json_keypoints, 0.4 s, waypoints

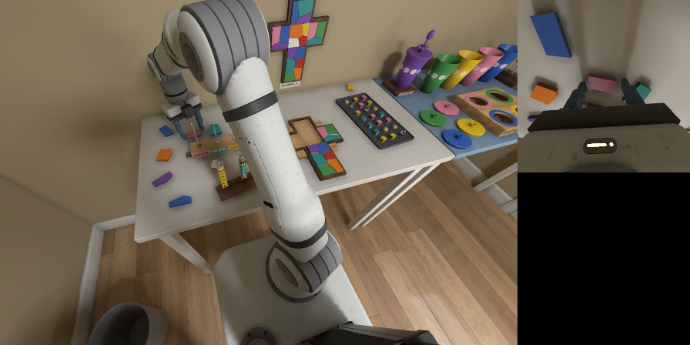R 571 189 21, -11 -5 -99, 44 -90 0, 64. Camera -8 128 527, 54 -18 -82, -31 -95 0
{"arm": {"points": [583.6, 195.2, 140.4, 552.2, 226.8, 21.3, 589.5, 151.3, 21.2]}}

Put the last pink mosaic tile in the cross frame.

{"arm": {"points": [583.6, 195.2, 140.4, 556.7, 217.9, 21.3, 585.2, 160.3, 21.2]}}
